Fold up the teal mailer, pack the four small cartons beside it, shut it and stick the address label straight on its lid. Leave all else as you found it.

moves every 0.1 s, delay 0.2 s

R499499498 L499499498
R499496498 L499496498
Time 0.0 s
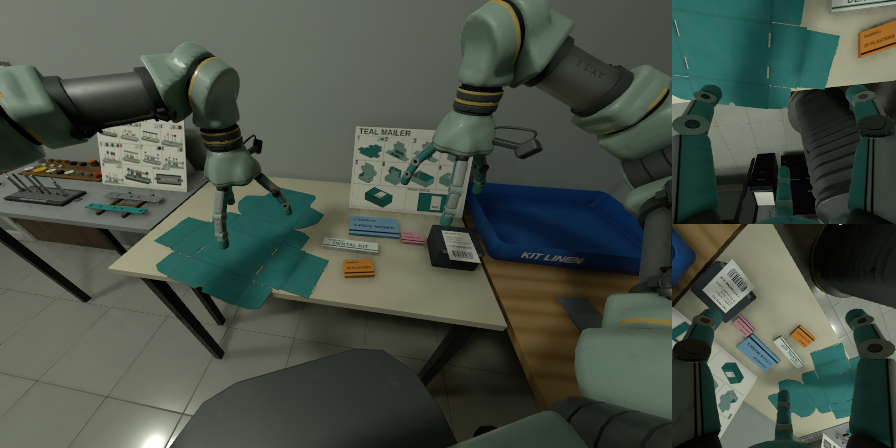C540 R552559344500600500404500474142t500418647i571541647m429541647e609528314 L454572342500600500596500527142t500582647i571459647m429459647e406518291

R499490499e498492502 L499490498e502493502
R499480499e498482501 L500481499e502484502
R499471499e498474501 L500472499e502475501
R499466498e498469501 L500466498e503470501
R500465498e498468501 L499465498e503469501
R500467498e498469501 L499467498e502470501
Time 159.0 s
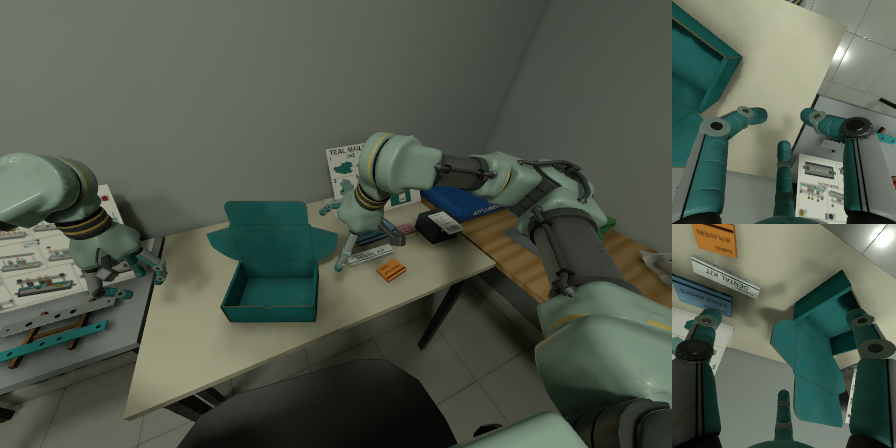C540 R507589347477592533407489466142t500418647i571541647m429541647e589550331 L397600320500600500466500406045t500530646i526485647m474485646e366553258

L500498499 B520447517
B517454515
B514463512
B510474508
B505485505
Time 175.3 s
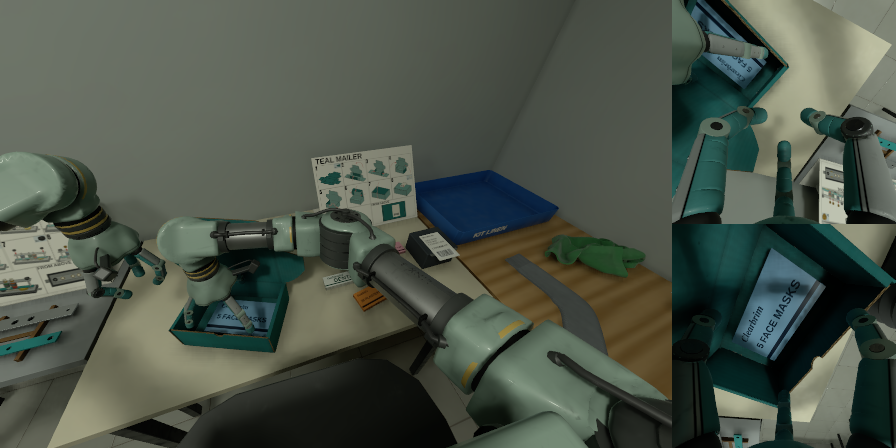C540 R435626320500600500493500400142t500418646i571541646m429541647e506569324 L397599320500600500466500406045t500530646i526485647m474485646e367553258

hold
hold
R516486482500496500500t500509500i492495500m507495500
R531474466500492500500t500513500i489494500m510494500
R550465458500489500500t500512500i489494500m510494500
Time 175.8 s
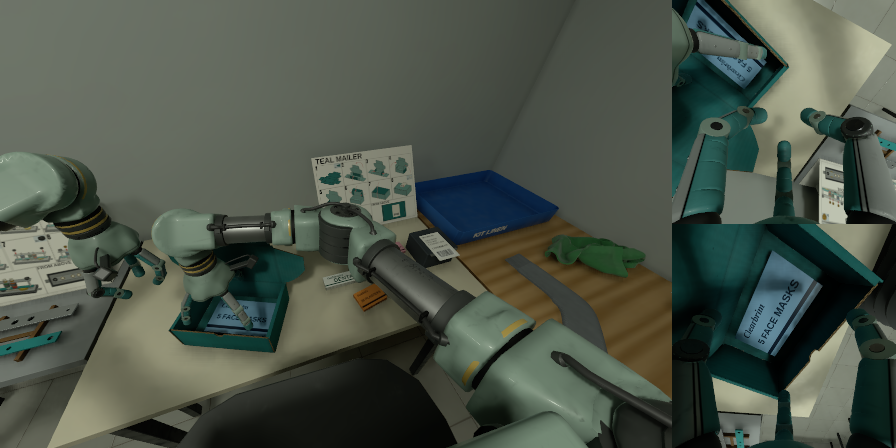C540 R436623319500600500494500400142t500420647i570540647m431540647e506567324 L397599320500600500466500406045t500530646i526485647m474485646e367553258

R562465459500488500500t500508500i490494500m509495500e543474523
R572470467500487500500t500506500i496497500m503498500e551479523
R578475476499487500500t500505500i496497500m503498500e556483521
R582481487499487499500t500504500i498499500m503498500e565487520
R584486496499487499500t500497501i493497501m506497501e571492517
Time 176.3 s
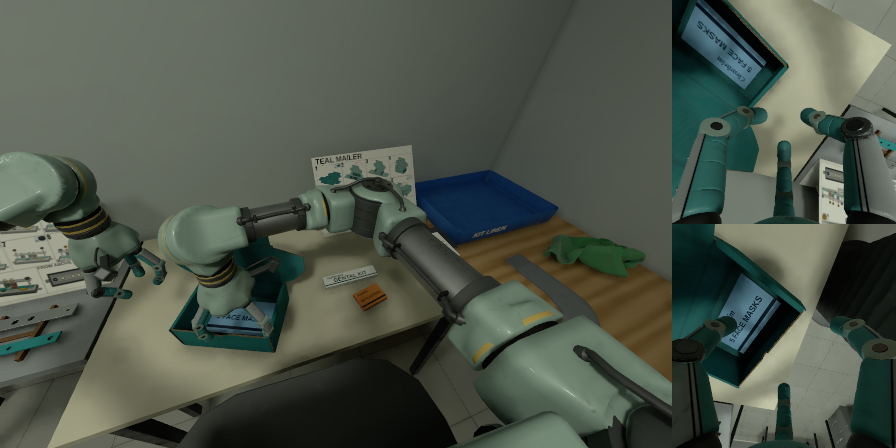C540 R458611306499600501510501400114t500436647i556532647m442533647e523557333 L397600320500600500466500406045t500530646i526485647m474485646e367553258

R585492505499487499500t500498500i499500500m502499500e576499512
R584497513500488499500t500501500i496498500m503498500e583505508
R582503522500488499500t500509500i490494500m509494500e589514502
R579509529500488499500t500502500i499499500m501499500e589523494
R574515537499488499500i504502500m497502500
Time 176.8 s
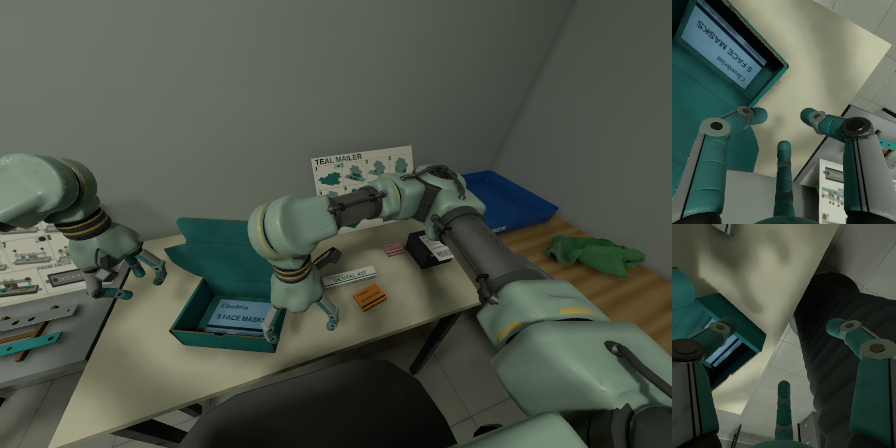C540 R490608309499600500526501403103t500438647i550529647m449530647e553556339 L397600320500600500466500406045t500530646i526485647m474485646e366553258

R568518544500488499500m495503499
R563524550500488499500m497502499
R559527554500488499500
R554530557501488499500
R549531555501489500500
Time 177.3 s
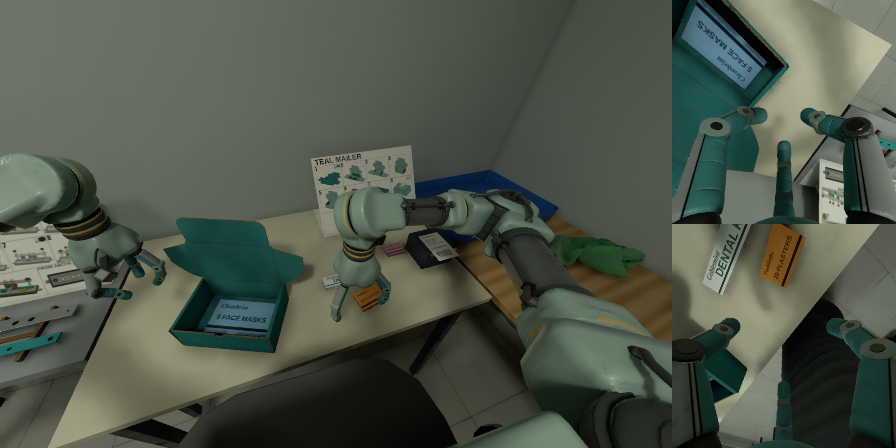C540 R513615324500600499540500408108t500437647i553531647m446531647e580566334 L397600320500600500466500406045t500530646i526485647m474485646e366554258

R536523541
hold
R509504509501498499500
hold
hold
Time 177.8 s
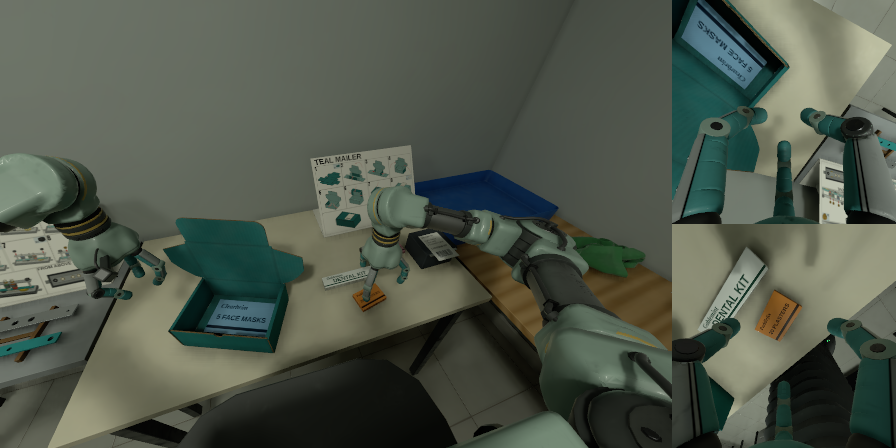C540 R528624341500600499550500414108t500438647i554531647m446531646e596577325 L397600320500600500466500406045t500530646i526485647m474485646e366554258

hold
R500499499
hold
R499499498
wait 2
R499499499
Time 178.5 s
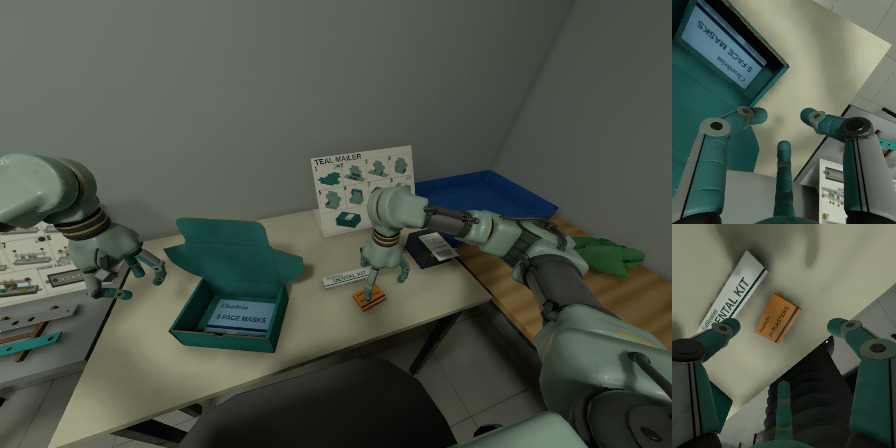C540 R528625342501600500551500414108t500438647i554531647m446531646e595577325 L397600320500600500466500406045t500530646i526485647m474485646e366554258

hold
hold
hold
R500521497e497523494
R499543495
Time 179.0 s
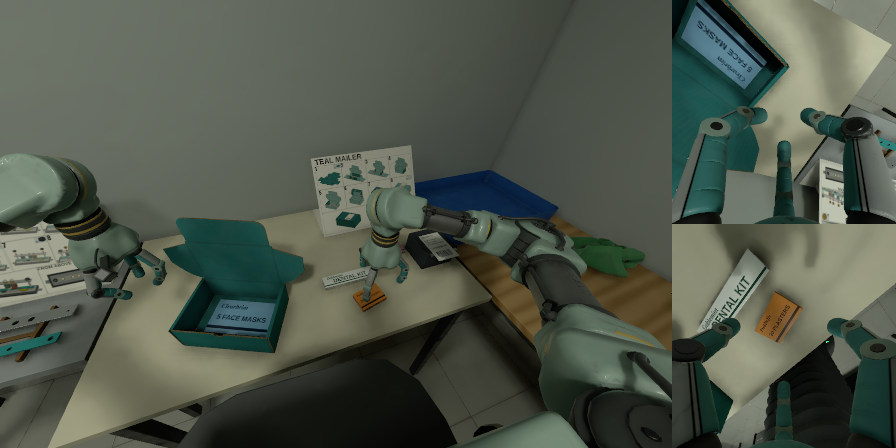C540 R528625342501600500551500414108t500438647i554531647m446531646e595577325 L397600320500600500466500406045t500530646i526485647m474485646e366554258

R499558494
R499557495
R499546496
R500534498
R501520498
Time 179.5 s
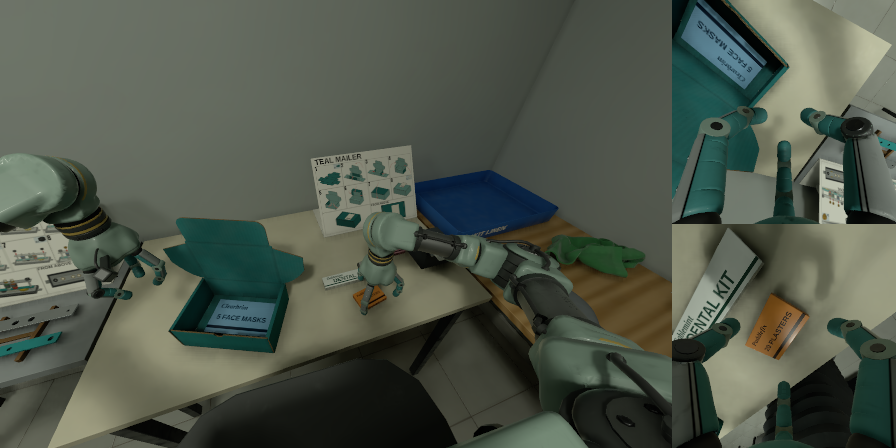C540 R527643340501600499551499414108t500437647i554531647m446531646e594592320 L397600320500600500466500406045t500530646i526485647m474485646e366554258

hold
hold
hold
hold
Rt500505500i497498500m504498500
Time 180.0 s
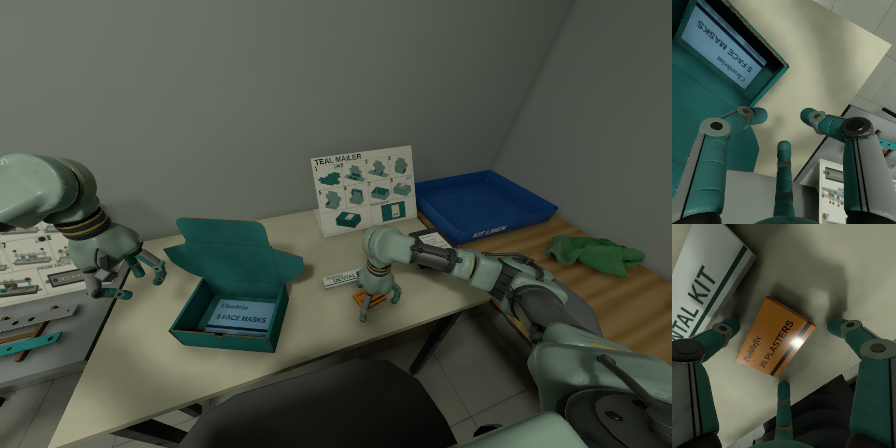C540 R527649340501600500551500414108t500438647i554531647m446531646e594596318 L397600320500600500466500406045t500530646i526485647m474485646e366554258

Rt500506500i496498500m505497500
hold
Ri496498499m505497500
Ri496498500m505497500
Ri496498500m505497500
Rt500502499i495497500m505497500
Rt500503499m505497500
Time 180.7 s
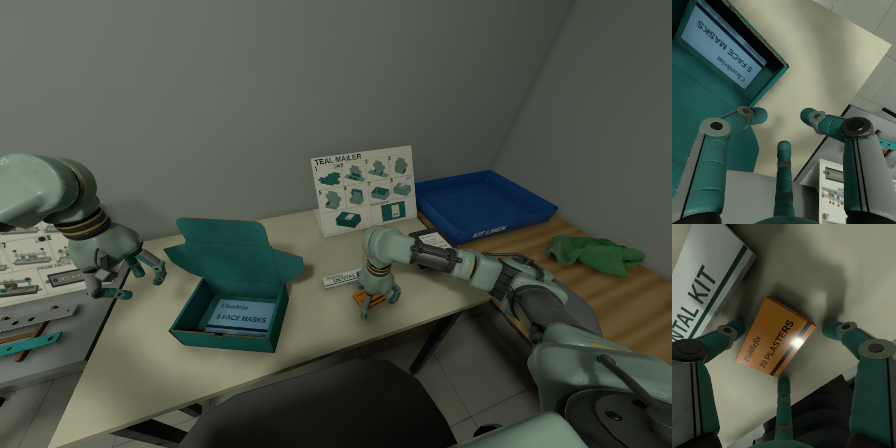C540 R527649340500600500551500414093t500443647i547527647m454526646e594596318 L397600320500600500466500406045t500530646i526485647m474485646e366554258

Rt500504500i496497500m505497500
Rt500504500i496497500m504498500
Rt500504500i496497500m504498500
Rt500505500i496498500m504498500
Rt500505500i496498500m504498500
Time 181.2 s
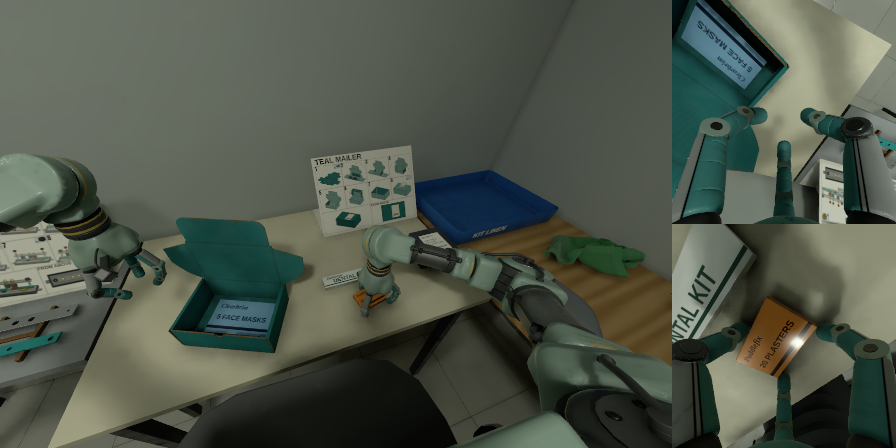C540 R527649340501600500551500414080t500449646i541523646m460523646e594596318 L397600320500600500466500406045t500530646i526485647m474485646e366554258

Rt500501500i496498500m504497500
Rt500499500i496498500m499500500
Ri496497500m499500500
Ri496497500
Ri496497500
Ri496497500
Rt500504500i496497499m504497499
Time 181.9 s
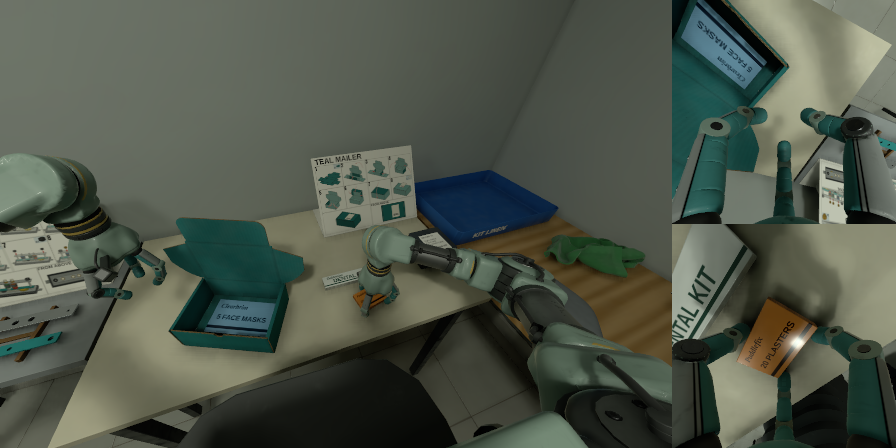C540 R527649340501600500551500414075t500449647i536521647m462522647e594596318 L397600320500600500466500406045t500530646i526485647m474485646e366554258

Rt500510499i491494498m511493498
Rt500516498i485491495m517490496
Rt500516498i486490495
Rt500519497i486487495m511491497
Ri493487497m504491498
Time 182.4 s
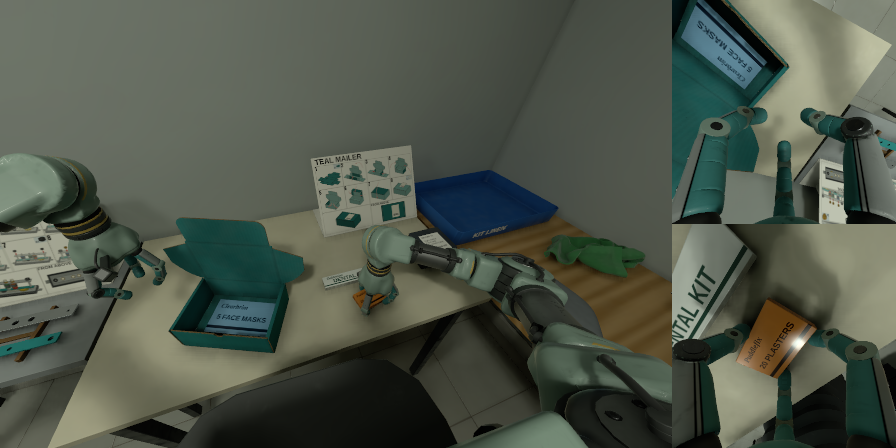C540 R527649340501600500551500414063t500451646i529521646m472519645e594596318 L397600320500600500466500406045t500530646i526485647m474485646e366554258

Rt500517497i497488498m502489498
Ri499487499m501489499
hold
Ri499486498m500488499
R500496499
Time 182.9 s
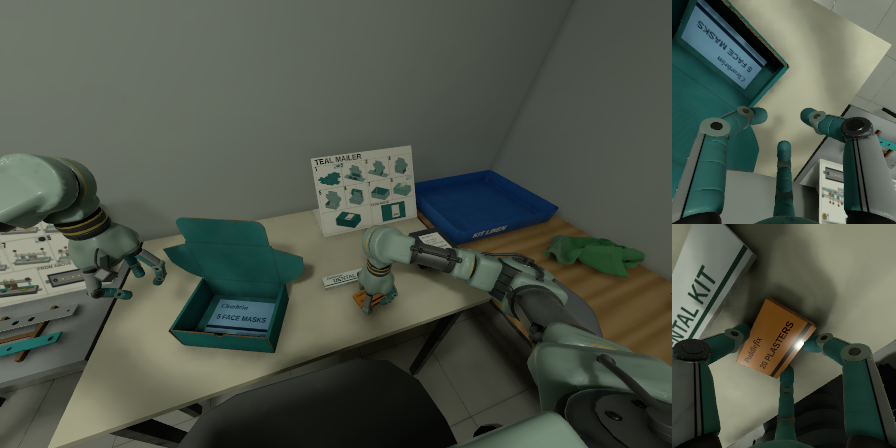C540 R527649340501600500551500414057t500451646i524518645m475518645e594596318 L397600320500600500466500406045t500530646i526485647m474485646e366554258

R500480500
R500462499i500486497m499489498
R500448497
R498443491500501500500i501487498m497488499
R491446477500504500500
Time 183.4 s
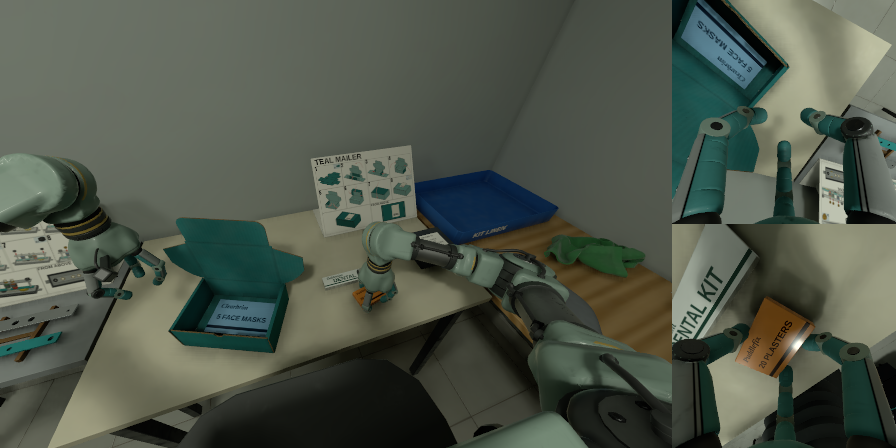C540 R527642340500600500551500414057t500449646i524517645m475517645e594589321 L397600320500600500466500406045t500530646i526485647m474485646e366554258

R483451463499507500500
R473458455499509500500e477468522
R464464452499510500500
R455471455500510500500
R448475459500510500500
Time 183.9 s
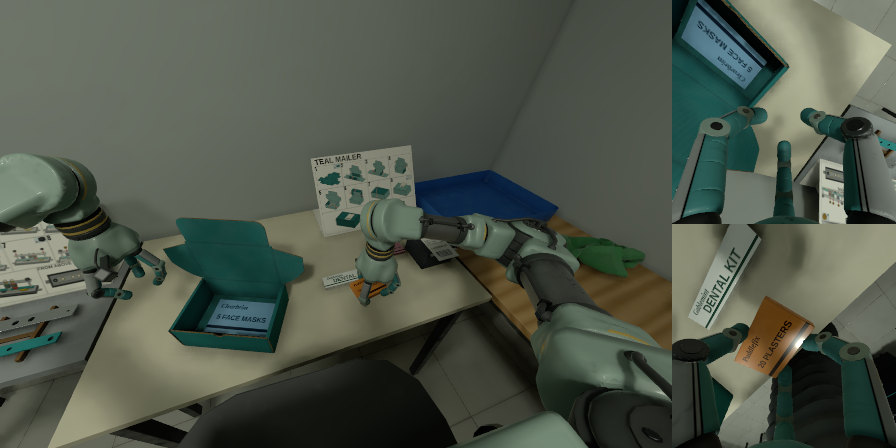C540 R521623329500600500544500410058t500449646i524516645m474516645e589574329 L397600320500600500466500406045t500530646i526485647m474485646e366554258

R443480464500510500500
R439483468499510500500
R436487473499510500500e424484513
R433490476500510500500e424488508
R432492481500510500500e425492502
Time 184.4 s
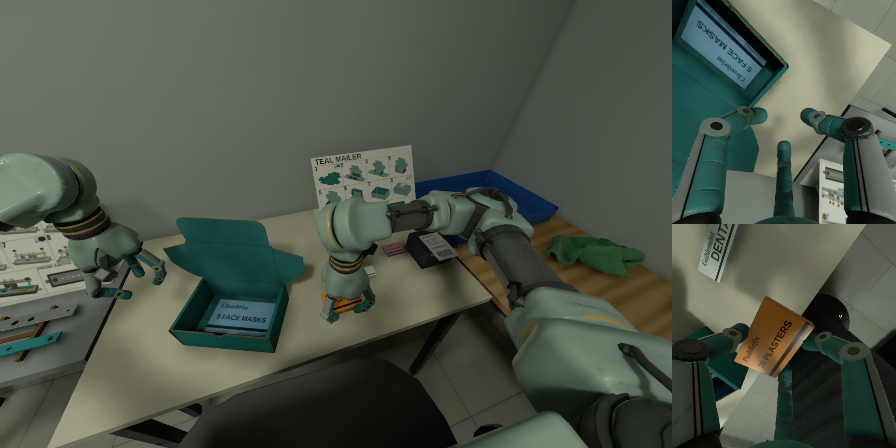C540 R500614315500600500532500405058t500449646i524516645m474516645e563563338 L397600320500600500466500406045t500530646i526485647m474485646e366553258

R431494485500510501500
R430496490500510501500
R430499494500510501500
R430501499500510501500
R430503503500510501500e439507481
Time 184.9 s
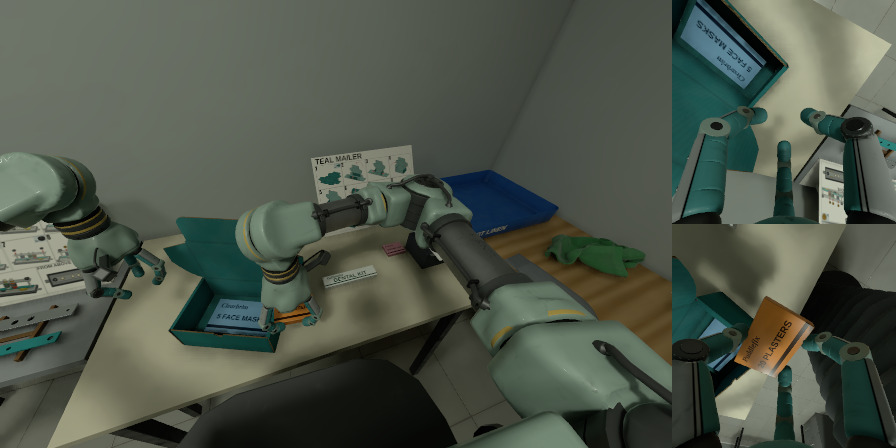C540 R473612308501600500519500402058t500449646i524516645m474516645e534559336 L397599320500600500466500406045t500530646i526485647m474485646e367553258

R431506509501509501500e442511478
R433509513501509501500e442516474
R435513520501509501500e447516472
R438516525500510501500e446518468
R443519531500510501500
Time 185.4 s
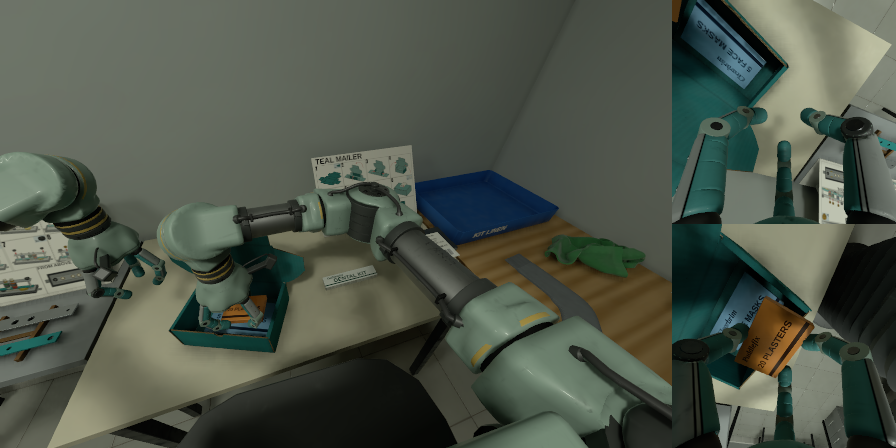C540 R448614310501600500507500400058t500449646i524516645m474516645e515561330 L397599320500600500466500406045t500530646i526485647m474485646e367553258

R450521534501509501500
R466517527501506501500
R482511516
R495504507
R501500502501501501500
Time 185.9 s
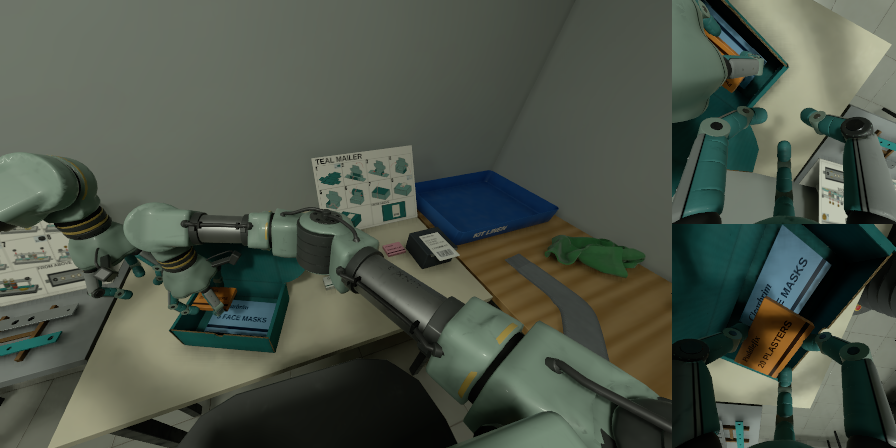C540 R425621321501600499494499400058t500449646i524516645m474516645e496567317 L397600320500600500466500406045t500530646i526485647m474485646e367553258

hold
R502499500
hold
hold
hold
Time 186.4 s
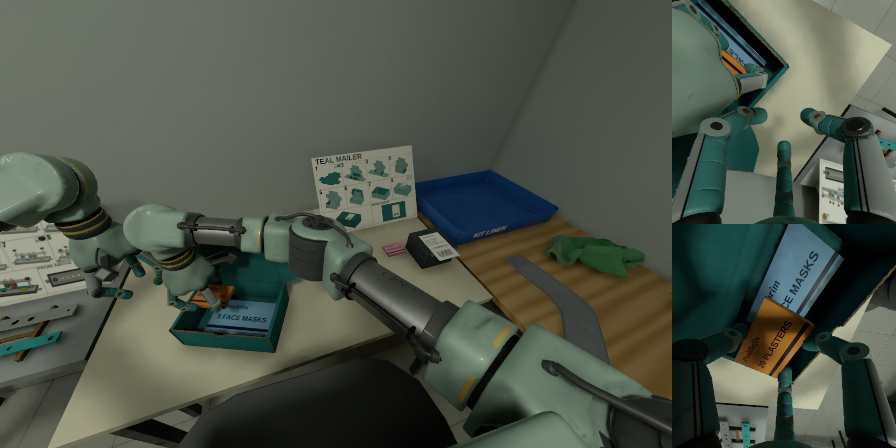C540 R423622323500600500493500400058t500449646i524516645m474516645e494567315 L397600320500600500466500406045t500530646i526485647m474485646e367553258

hold
R503498499
R504498499
hold
hold
hold
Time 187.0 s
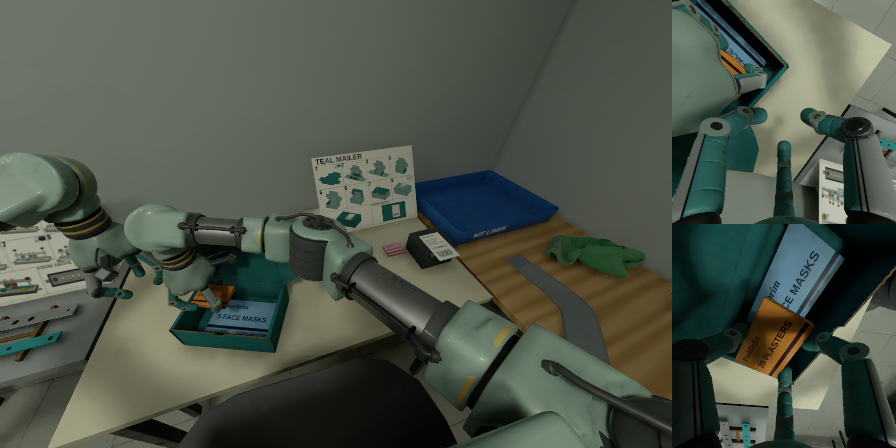C540 R424623323500600500493500400058t500449646i524516645m474516645e494568315 L397600320500600500466500406045t500530646i526485647m474485646e367553258

L483498492
R502500498 L465498486
R502510498 L449498480
R501522496 L443499477
R501533497 L441499477
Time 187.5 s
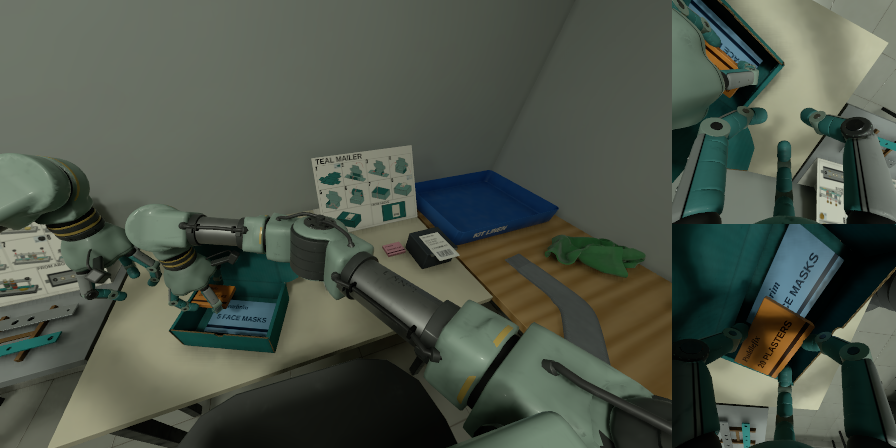C540 R424623323500600500493500400058t500449646i524516645m474516645e494568315 L391599318500600500466500406045t500530646i526485647m474485646e364554252

R502539498 L444498478
R502540499 L460498484
R502538499 L478498490
R502531499
R502523499
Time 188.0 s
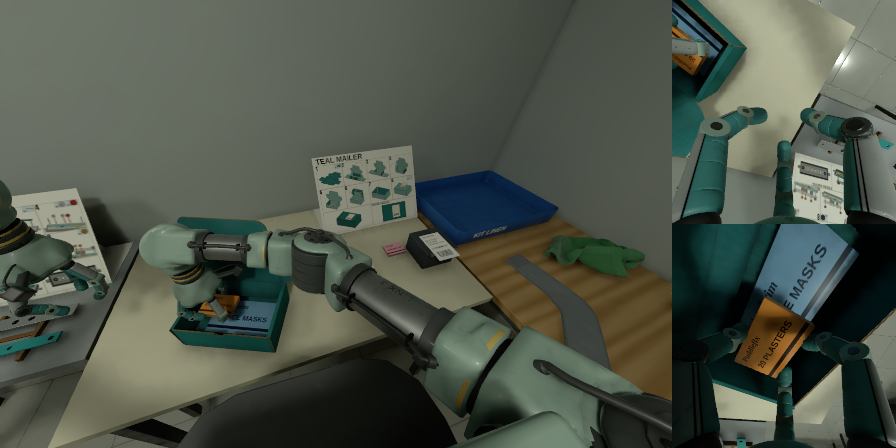C540 R424636322500600500493500400058t500449646i524516645m474516645e495577313 L371600310500600500466500406045t500530646i526485647m474485646e361555241

R502513499
hold
hold
hold
hold
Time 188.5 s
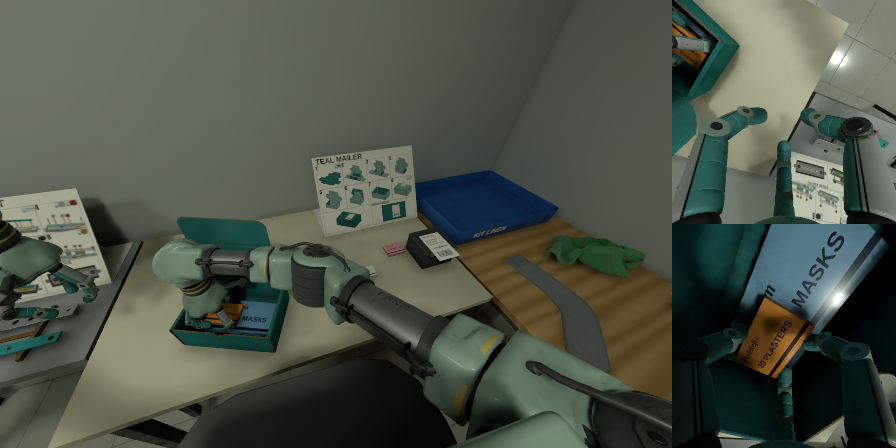C540 R424644322500600500493500400058t500449646i524516645m474516645e494581311 L369600310500600500466500406045t500530646i526485647m474485646e361555241

hold
hold
L502498500
L503498500
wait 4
Rt500510499i500496499m500496499
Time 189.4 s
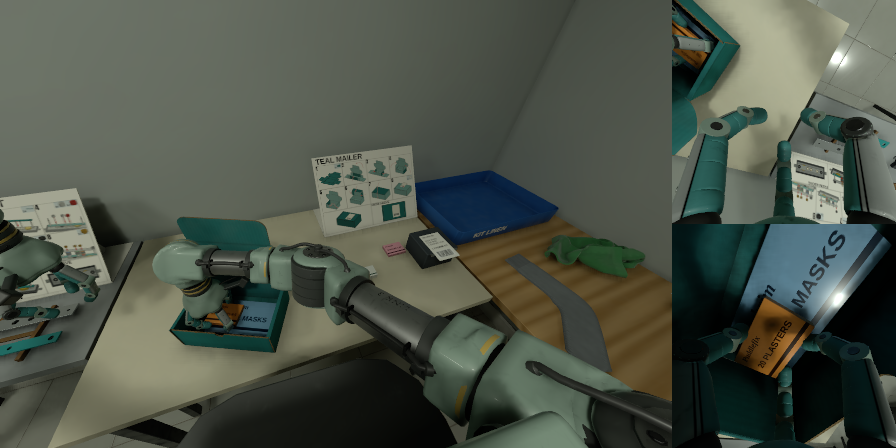C540 R424644322500600500493500400059t500447646i524518645m475517645e494581311 L369600310500600500466500406045t500530646i526485647m474485646e361555241

Rt500499500i499500500m501500500
Rt500499500i501501500m499501500
Rt500498500i503501500m497501500
Rt500497500i505501500m495501500
Rt500493500i513505501m487506501
Rt500484500i525512501m476512501
Rt500489500
Rt500496500m486507500
Rt500504500i507503500
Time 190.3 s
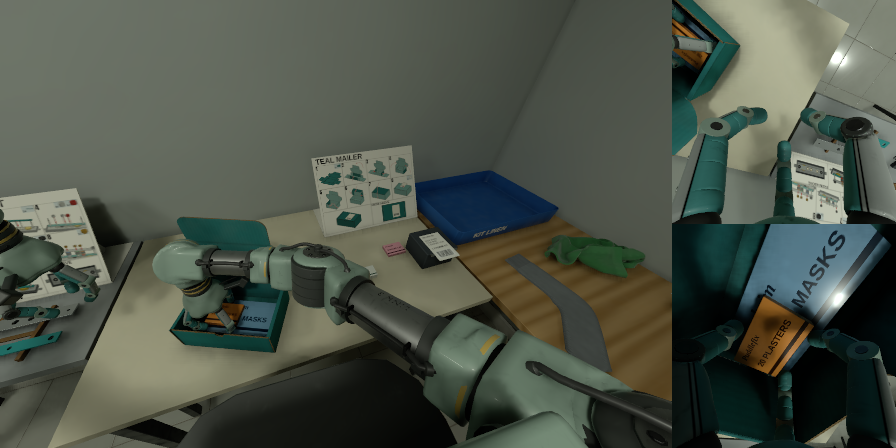C540 R424644322500600500493500400083t500438646i536523646m462523647e494581311 L369600310500600500466500406045t500530646i526485647m474485646e361555241

Rt500506500
Rt500506500
Rm499500500
hold
hold
R502496499
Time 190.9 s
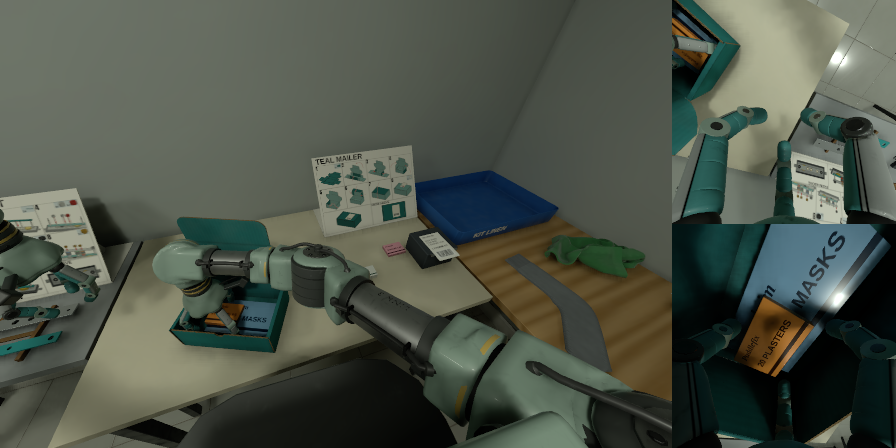C540 R424644322500600500493500400103t500440646i552530647m449530647e494581311 L369600310500600500466500406045t500530646i526485647m474485646e361555241

R502491499
R502484499
R502475499
R502464499
R501455499
R502449499
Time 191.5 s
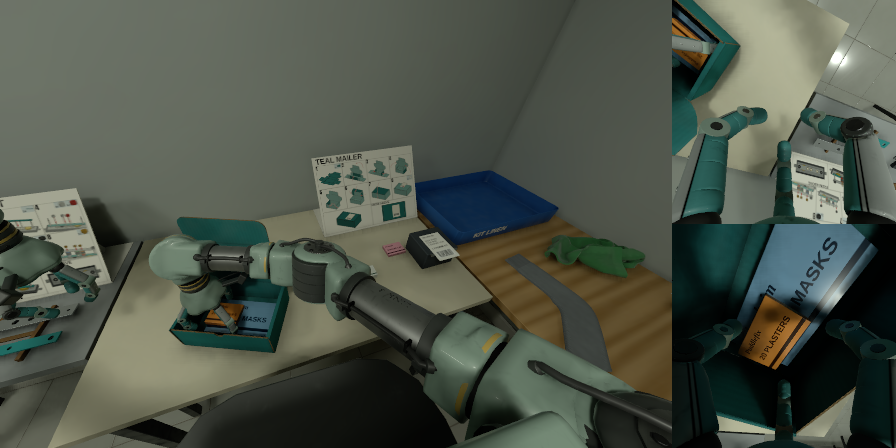C540 R424638322500600500493500400104t500440646i552530647m449530647e495578313 L369600310500600500466500406045t500530646i526485647m474485646e361555241

R502455499
R502470499
hold
hold
hold
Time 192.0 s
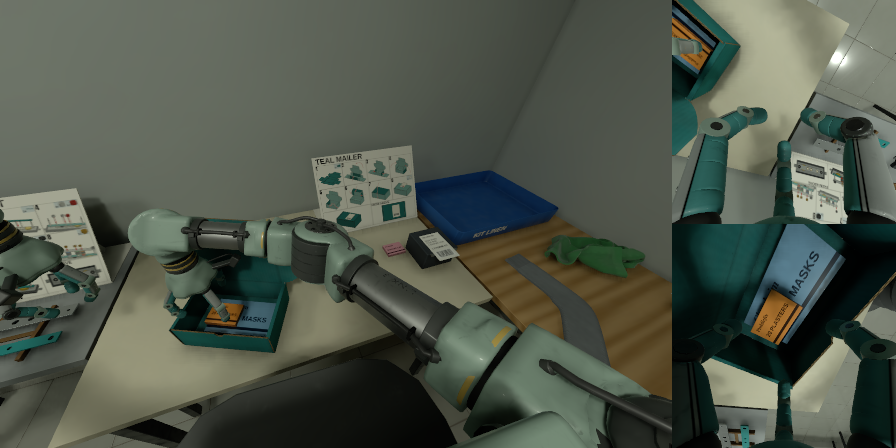C540 R424624322500600500493500400104t500440646i552530647m449530647e495569316 L369600310500600500466500406045t500530646i526485647m474485646e361555241

hold
R517492488500506500500i500499500m501500500
R533487477500512500500t500504500i494496500m506497500
R550482468500518500500t500502500i497498500m503498500
R563479464500523500500t500501500i499500500m499500500
R572477465499526499500i502501500
